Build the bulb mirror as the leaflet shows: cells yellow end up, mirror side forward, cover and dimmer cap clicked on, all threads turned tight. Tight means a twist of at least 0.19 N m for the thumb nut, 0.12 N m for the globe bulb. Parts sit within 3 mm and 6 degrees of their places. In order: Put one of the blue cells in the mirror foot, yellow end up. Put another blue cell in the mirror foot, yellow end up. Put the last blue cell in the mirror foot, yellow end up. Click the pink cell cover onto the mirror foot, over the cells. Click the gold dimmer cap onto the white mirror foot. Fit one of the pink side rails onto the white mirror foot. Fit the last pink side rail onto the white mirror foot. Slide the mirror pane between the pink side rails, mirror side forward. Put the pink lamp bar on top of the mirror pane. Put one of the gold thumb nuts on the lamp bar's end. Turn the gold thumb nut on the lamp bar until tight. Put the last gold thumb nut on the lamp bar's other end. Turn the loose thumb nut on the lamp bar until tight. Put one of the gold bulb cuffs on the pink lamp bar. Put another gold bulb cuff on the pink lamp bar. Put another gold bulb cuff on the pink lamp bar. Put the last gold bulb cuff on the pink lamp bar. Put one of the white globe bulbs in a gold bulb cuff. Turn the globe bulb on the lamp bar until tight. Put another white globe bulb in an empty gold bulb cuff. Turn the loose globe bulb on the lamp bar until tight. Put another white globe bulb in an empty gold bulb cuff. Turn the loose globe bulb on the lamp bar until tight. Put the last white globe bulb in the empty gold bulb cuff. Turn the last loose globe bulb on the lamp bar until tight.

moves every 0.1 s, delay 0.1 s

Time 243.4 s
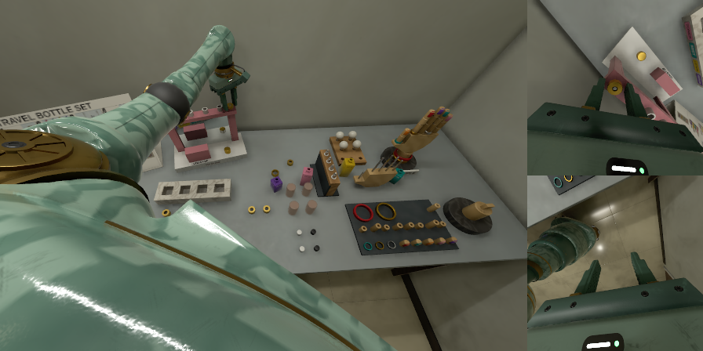C556 R623595238500600500600500492055e624534166 L470611411499600500434499425035e450559341 E535556

L499500500500449500500
L500500499500444500500
L500499499500443500500
L500500499500443500500
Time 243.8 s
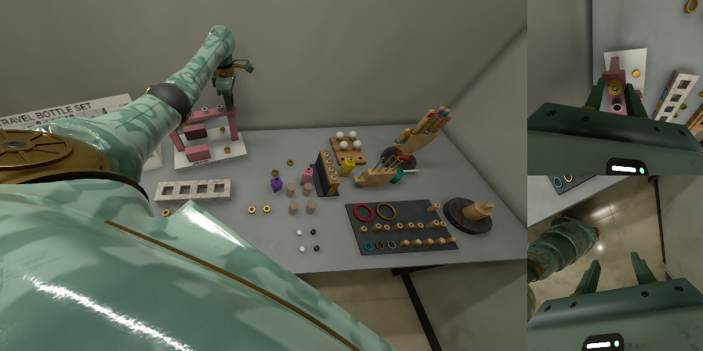C556 R623595238500600500600500492055e624534166 L470611411499600500506500400035e451560341 E535556

L500500500500444500500
L500499500500444500500
L500499499500444500500
L500500499500443500500
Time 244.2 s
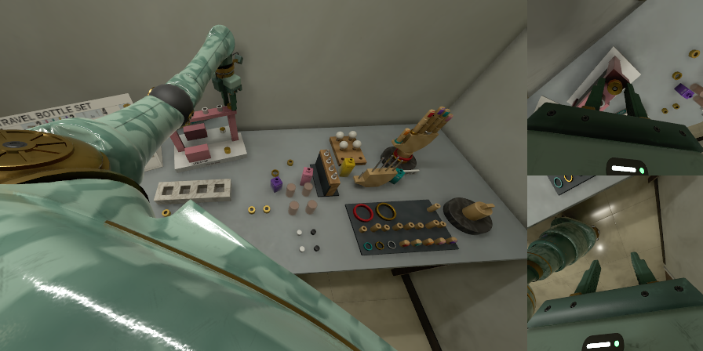C556 R623595238500600500600500492055e624534166 L470611411499600499579500438035e452560341 E535556

L500500500501443500500
L499500500500444500500
L500500499500444500500
L500499499500444500500e500500500
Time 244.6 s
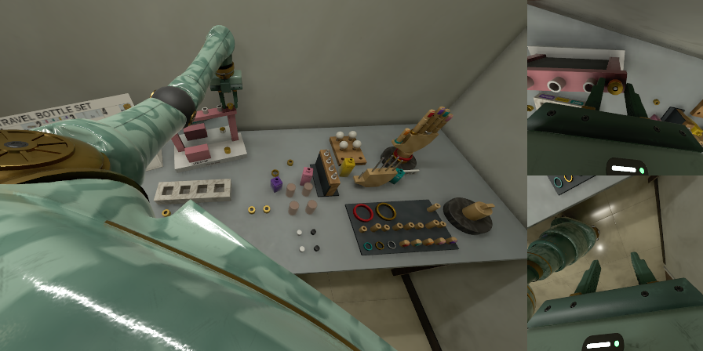C556 R623595238500600500600500492055e624534166 L470611411499600499598501519035e453561341 E535556

L500500500500443500500
L499499500501443500500
L500500500501445500500
L499500500500454500500
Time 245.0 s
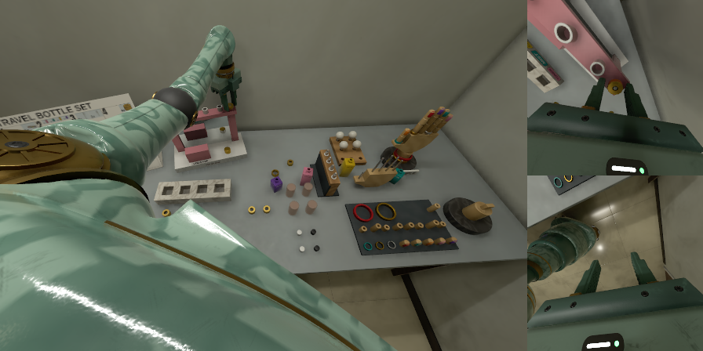C556 R623595238500600500600500492055e624534166 L470611410499600500550501586035e454562341 E535556

L500499500500464500500
L500499499500480500500
L500500499
hold
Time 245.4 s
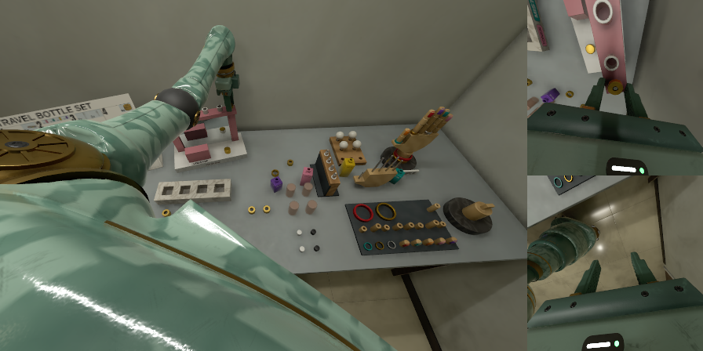C556 R623595238500600500600500492055e624534166 L470611410499600499509501600035e455562340 E535556

hold
L500499500500500500465
hold
L500499500500503500500
